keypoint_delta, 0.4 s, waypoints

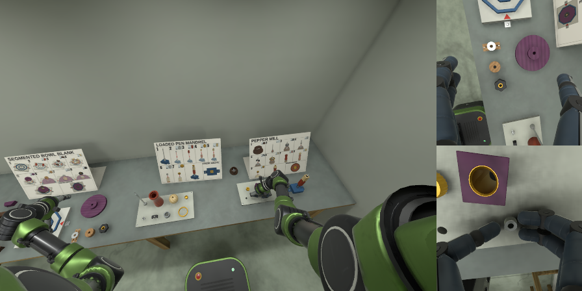R 270 1024 417, 3 100 0, 99 -3 12, 20, tips 0 -19 129, 12 18 131, -12 18 131. L -731 768 233, -36 93 10, 8 -8 99, 126, tips 0 75 145, 12 -74 147, -12 -74 147. Base. Camera 1037, 0 77 64, 100 0 0

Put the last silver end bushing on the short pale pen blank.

R500502500506500500492501499t500504500i500496500m500496500 L500500500 B500500500
